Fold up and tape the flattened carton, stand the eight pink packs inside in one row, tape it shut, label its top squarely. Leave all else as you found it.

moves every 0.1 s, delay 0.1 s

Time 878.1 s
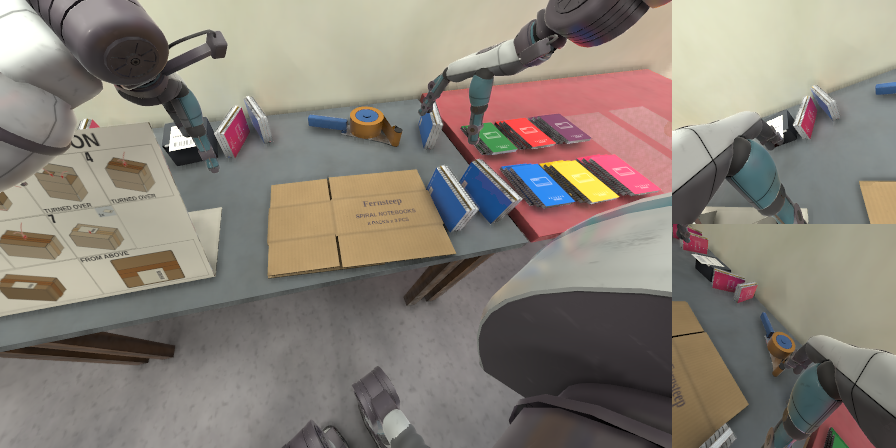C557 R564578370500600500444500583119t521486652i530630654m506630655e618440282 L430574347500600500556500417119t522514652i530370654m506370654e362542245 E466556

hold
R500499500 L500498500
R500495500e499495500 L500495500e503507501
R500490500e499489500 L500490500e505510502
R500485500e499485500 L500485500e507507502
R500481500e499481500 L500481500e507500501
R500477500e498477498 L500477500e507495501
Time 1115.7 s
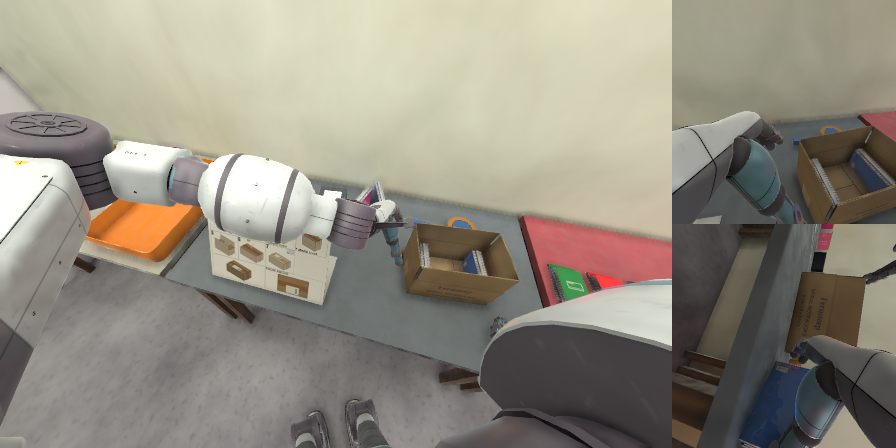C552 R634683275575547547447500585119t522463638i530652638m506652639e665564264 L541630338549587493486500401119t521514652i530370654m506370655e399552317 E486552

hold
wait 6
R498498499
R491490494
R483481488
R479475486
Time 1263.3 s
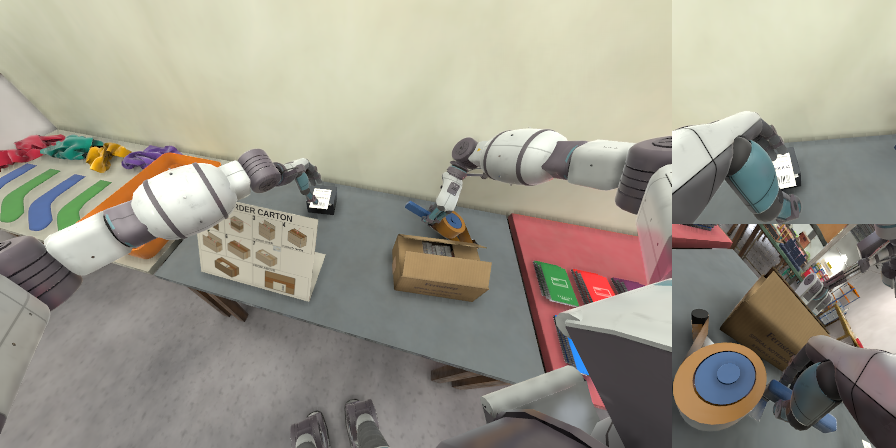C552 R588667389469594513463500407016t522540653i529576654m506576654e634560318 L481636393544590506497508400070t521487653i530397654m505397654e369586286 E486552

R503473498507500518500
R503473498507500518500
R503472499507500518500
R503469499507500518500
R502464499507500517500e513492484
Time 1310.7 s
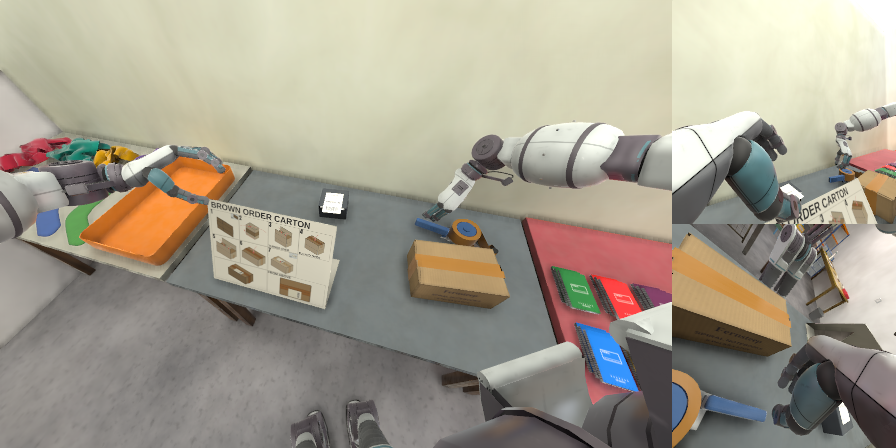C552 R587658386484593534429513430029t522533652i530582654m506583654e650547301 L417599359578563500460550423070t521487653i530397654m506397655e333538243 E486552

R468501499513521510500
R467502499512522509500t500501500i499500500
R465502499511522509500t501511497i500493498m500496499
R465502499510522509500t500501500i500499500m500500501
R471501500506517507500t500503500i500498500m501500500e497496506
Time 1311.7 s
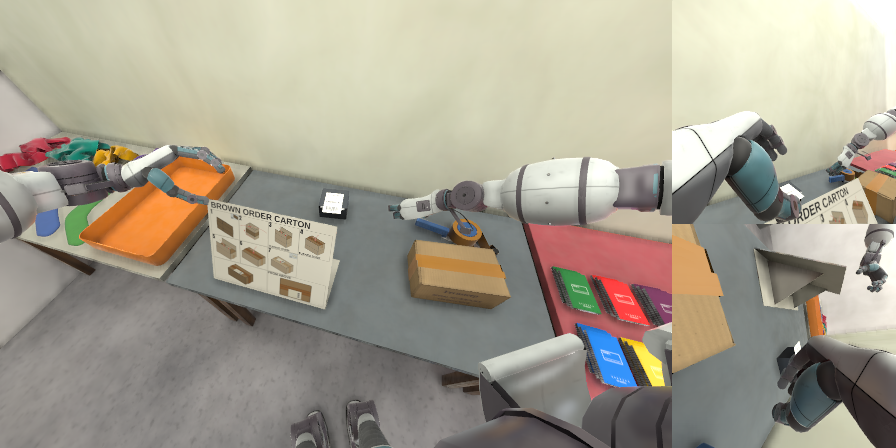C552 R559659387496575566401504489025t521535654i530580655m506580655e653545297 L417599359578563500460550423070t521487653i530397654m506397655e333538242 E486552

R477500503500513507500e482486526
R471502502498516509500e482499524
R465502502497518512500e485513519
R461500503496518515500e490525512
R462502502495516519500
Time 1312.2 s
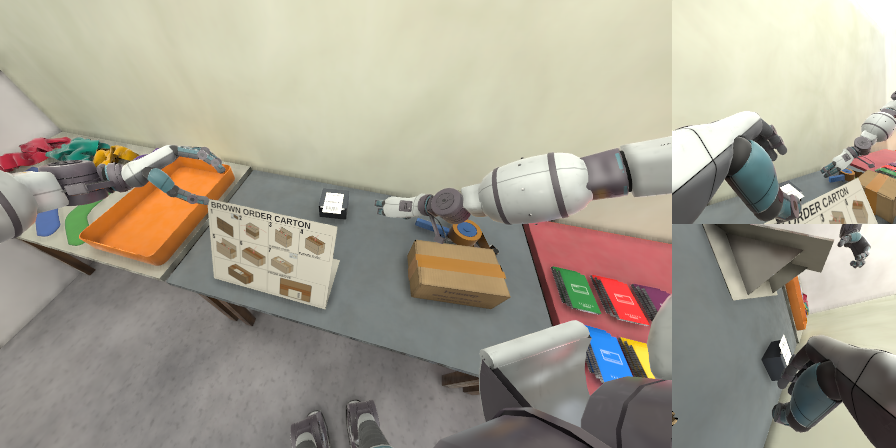C552 R546659388501576565401490513025t521535654i530581655m506580655e644541310 L417599359578563500460550423070t521487653i530397654m506397655e333538242 E486552

R463502503494514521500
R464500503495512523500
R464500503496510524500
R468502502497508525500
R468501503498507525500
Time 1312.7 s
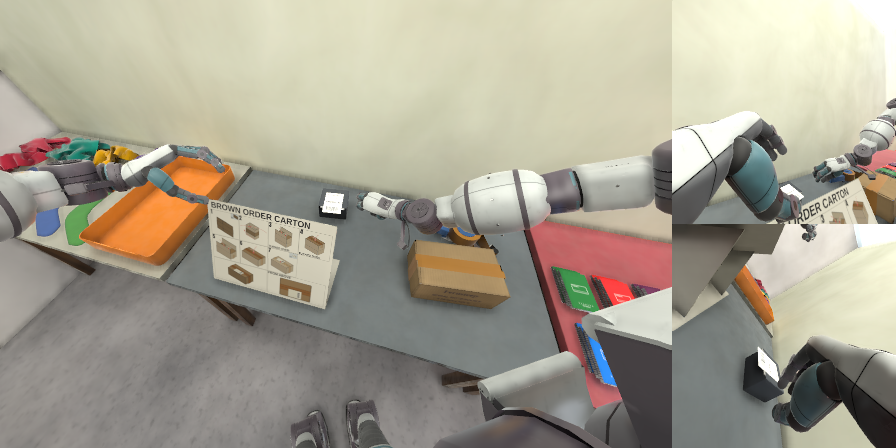C552 R526660389488581557418459540025t521535654i530581655m506580655e639556314 L417599359578563500459550423070t521487653i530397654m506397655e333538242 E486552

R470502502500507525500
R470503502501506526500e484535505
R470504501502505526500e480536507
R471504501504505525500e477537507
R481504500503504518500
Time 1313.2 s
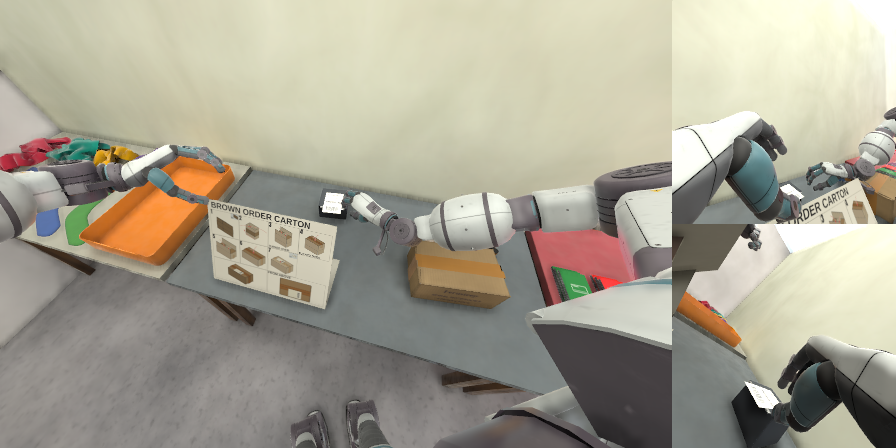C552 R507661391458568560453427550025t521535654i530581655m506580655e630578317 L417599359578563500459550423070t521487653i530397654m506397655e333538242 E486552

R492502500
hold
hold
hold
R500500500
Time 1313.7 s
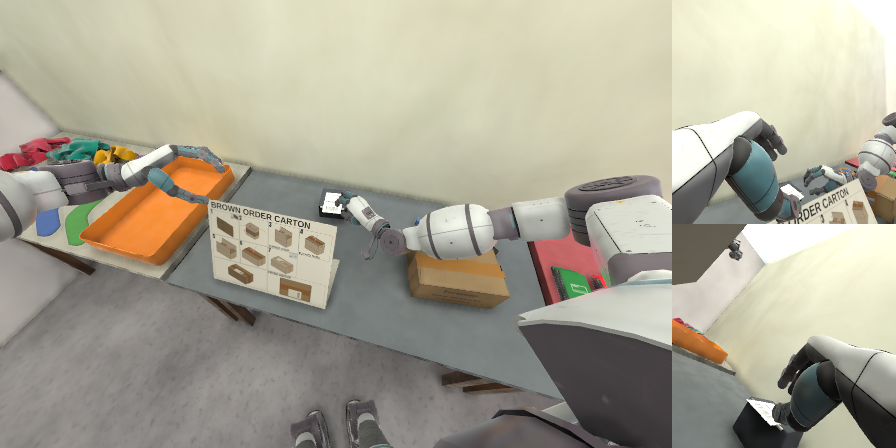C552 R503661391452562562463421549025t521535654i530581655m506580655e628581317 L417599360578563500459550423070t521487653i530397654m506397655e333538243 E486552

R497506502500503500500
R489521506501509500500
R483533509501513499500
R481532512500514499500e463533512
R483523514500513499500e467526511
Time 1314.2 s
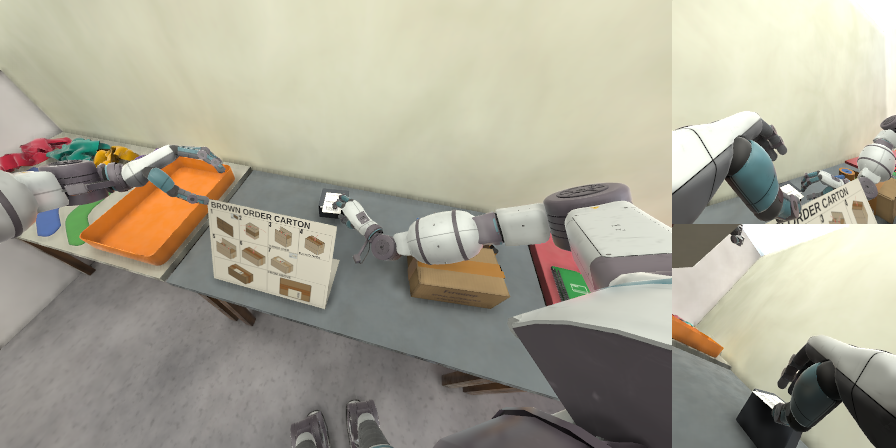C552 R500669393458561567468421552025t521535654i530581655m506580655e620589320 L417599360578563499459550423070t521487653i530397654m506397655e333538243 E486552

R487513514500511500500e474518508
R491505513501508500500
R492499514501507500500
R494501511500505499500
R496500506500503499500
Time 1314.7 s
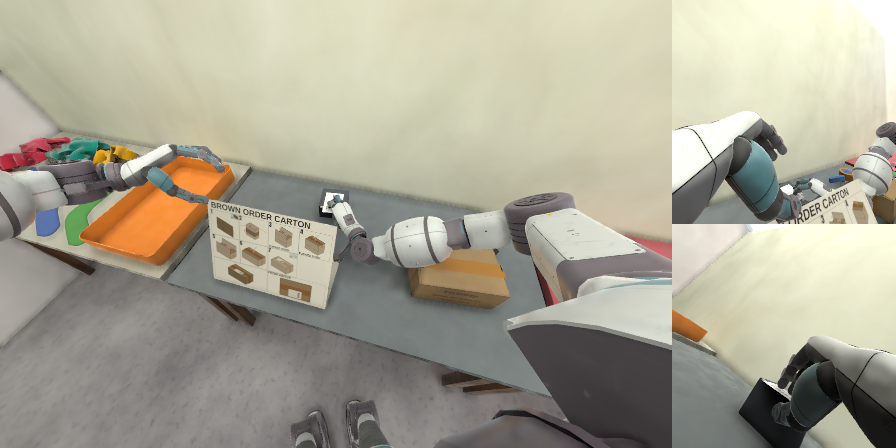C552 R494675401471561574478421557025t521535654i530581655m506580655e608598323 L417599359578563500459550423070t521487653i530397654m506397655e333538242 E486552

hold
hold
Rt500505500i500497500m500497500
Rt500507500i500495500m500495500
Ri500495500m500495500
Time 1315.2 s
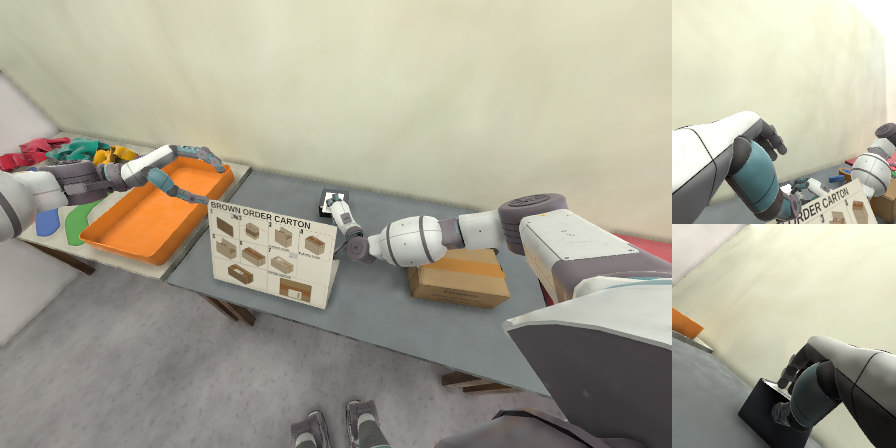C552 R494675402473561574479421557024t521536654i530580655m506580655e606598324 L417599359578563500460550423070t521487653i530397654m506397655e333538242 E486552

Rt500506500i500495500m500495500
Rt500506500i500495500m500500499
Rt500506500i500499500
Rt500502499i500498499m500498499
Rt501504498i500494498m500496500
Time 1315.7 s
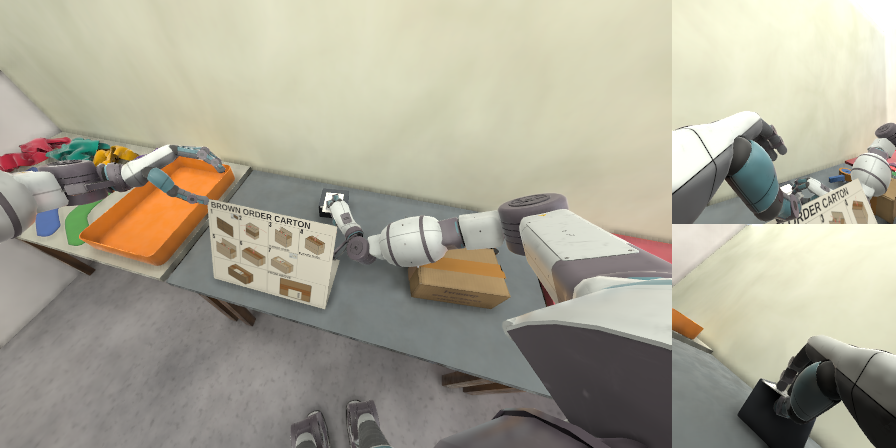C552 R494675402473561575479421557011t521545654i530576655m506577654e607598324 L417599359578563500460550423070t521487653i530397654m506397655e333538243 E486552

Rt501504498i500493498
R500502501499500500500i500495498
Rm500498499
hold
Ri500496499
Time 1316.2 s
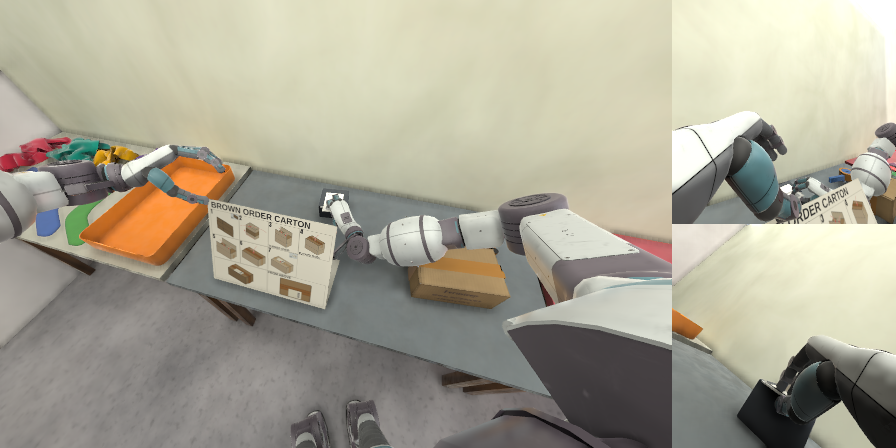C552 R494674403473561574479421557007t522548652i530575654m506575654e607598324 L417599359578563500460550423070t521487653i530397654m506397655e333538243 E486552

hold
hold
hold
hold
hold
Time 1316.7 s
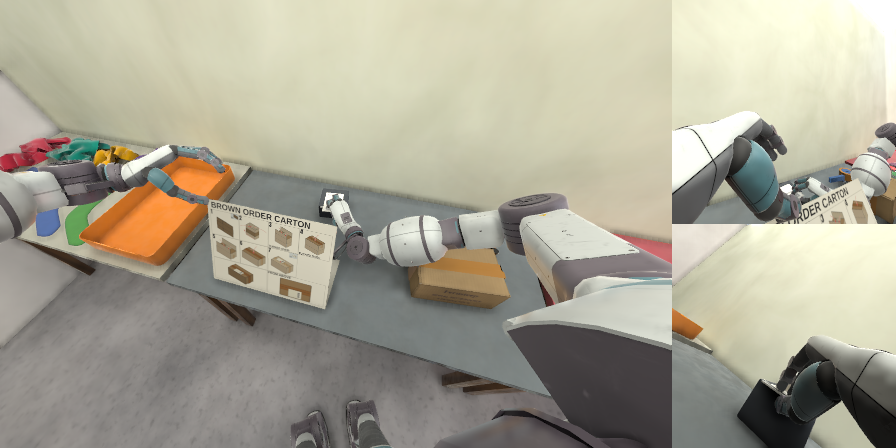C552 R494674403473561574479421557007t522548652i530575654m506575654e607598324 L417599359578563500460550423070t521487653i530397654m506397655e333538243 E486552

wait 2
R500498497499499500500
R501493494499498500500
R502489492500497500500t500502499i500495499
R504486492500496500500t500504499m500499500
R509482495500491500500t500501500i500499500e520479498
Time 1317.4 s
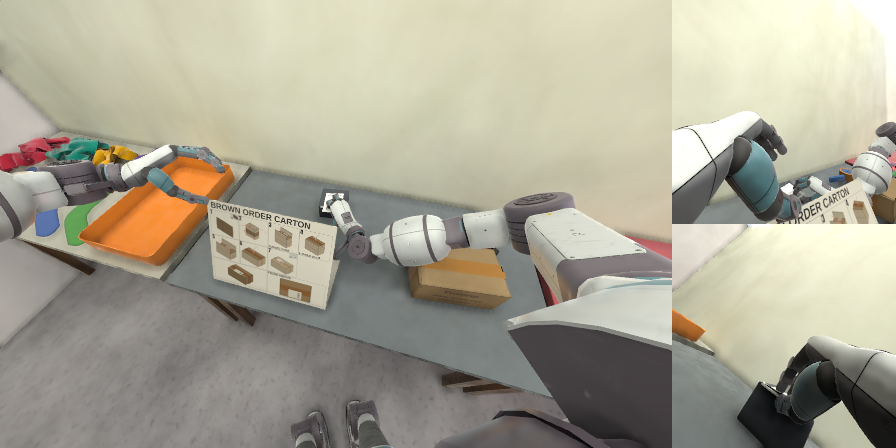C552 R494672400472562573477421557003t522549652i530571654m506573654e609596323 L417599359578563499460550423070t521487653i530397654m506397655e333538242 E486552

R514479497500486500500e528471496
R518477500500483500500e532468494
R519479500499483501500t500501500i500499500m500499500e530470492
R518475501499484500500t500503499i500498500e528470491
R515469501500486500500e525471491
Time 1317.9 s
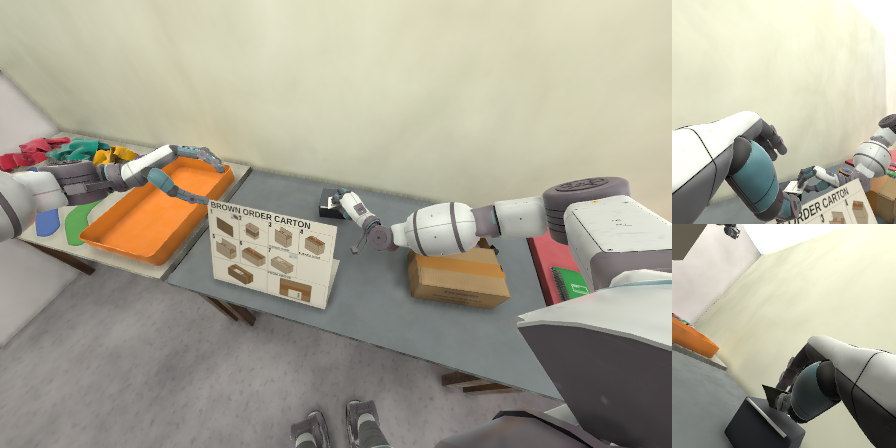C552 R500662398456561565465421550001t522550652i530570654m506572654e622583321 L417599359578563499460550423070t521487653i530397654m506397655e333538242 E486552

R512467500500488500500t500504499i500498499e522473491
R511468501499489501500t500504499i500497499m500498500e520475492
R511466503499489501500e518475492
R511470502499490500500m500497499e516478492
R507480501500494500500t501504499i499496499
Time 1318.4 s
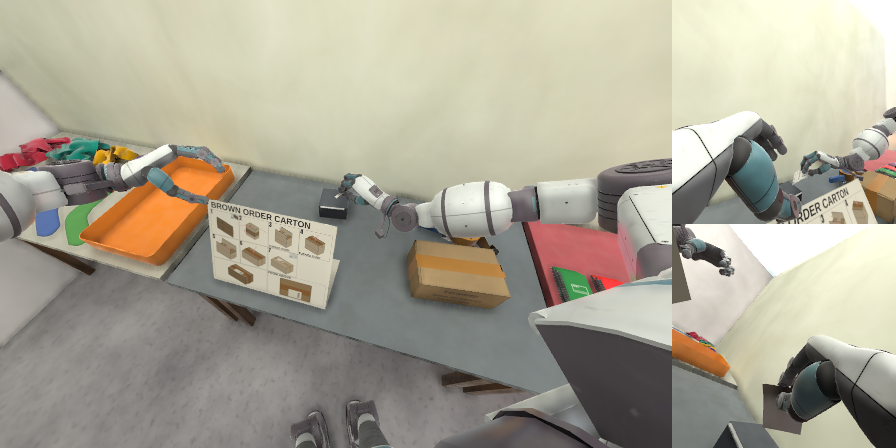C552 R506645398443562554455421542000t522552652i530569654m506571654e634570316 L417599359578563499460550423070t521487653i530397654m506397655e333538242 E486552

R503493500
hold
Rt501505499
hold
hold
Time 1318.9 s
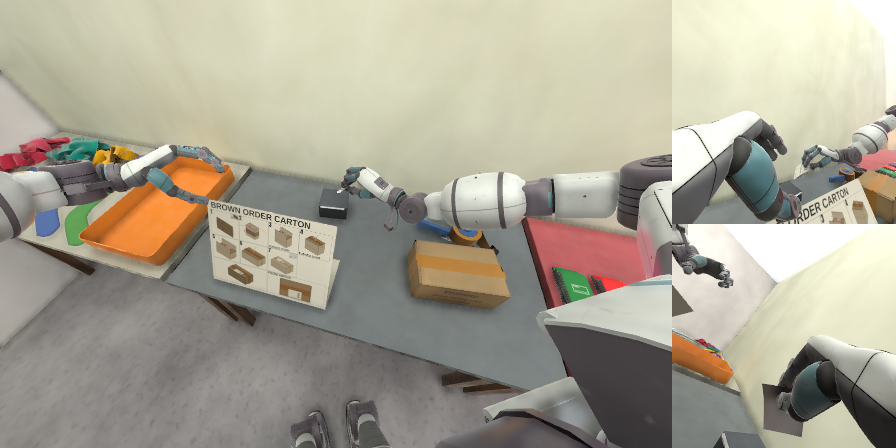C552 R508640398440562551453421540000t522552652i529569654m506571654e636566314 L417599359578563500460550423070t521487653i530397654m506397655e333538242 E486552

R513498489500495500500t500505498 L522505496499498502500t500496500i500504500m500504500
R525496478500491500500i500495499m500498500 L544510492499497504500t500493500i500507500m500507500
R534495473500489500500 L556512489499496505500t500490500i500510500m500510500
R534495472500489501500e520480480 L556511490499496505500t500489500i500511500m500511500
R533496472500488500500t501506498m500497499e518480481 L555512490498496504500t500490500i500511500m500511500
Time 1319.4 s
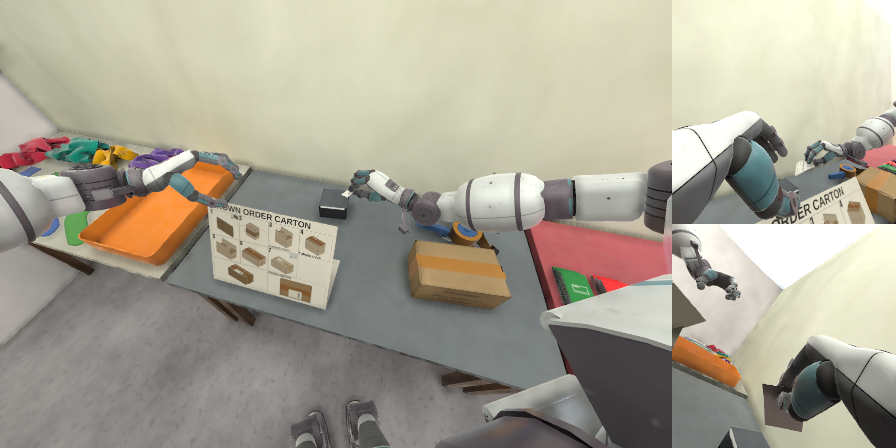C552 R516638391436562545449421535000t522551652i529568654m505570654e643562308 L431602357575566501460547421058t521481653i530403654m506403655e334538243 E486552

R531497473499488500500t501507498e517482481 L553513491498496504500t500492500i500505500m500505500
R531498473499488500500e516485481 L553514491498496504500t500498500i500504500m500504500
R531496473499489500500e515486481 L554512491499496505500t500498500
R532496473499489500500 L555511490499496505500i500502500
R532497473499488500500 L554512489499496505500t501494499i500505499m500503499
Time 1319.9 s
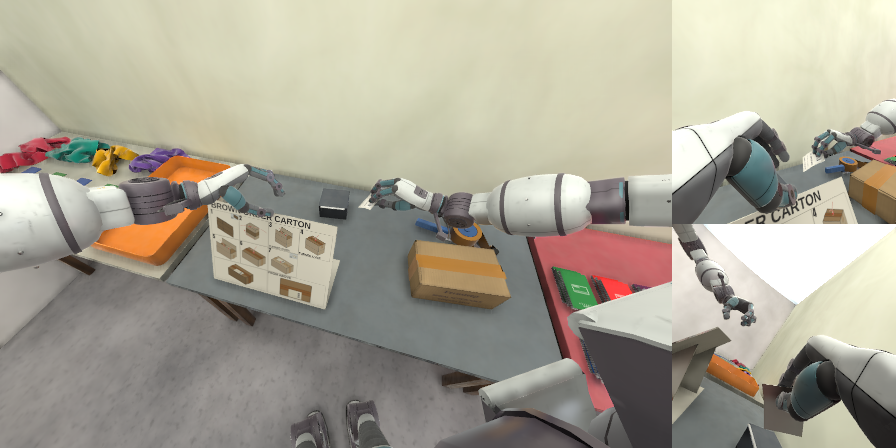C552 R532636376428562532443421524000t522551652i529568654m505570654e652553298 L460609352569572504462541417038t521472653i530414655m506414655e337541253 E486552

R532497473499488500500e513496477 L554512490499496504500t500499500i500501500m500500499
R531497474500488500500 L553513491499496504500i500499500
R532498473500488500500 L553513491499496504500
R532498473499488500500 L554514491499495505500
R532498473499489500500 L555512491499496505500m500500501e531521542
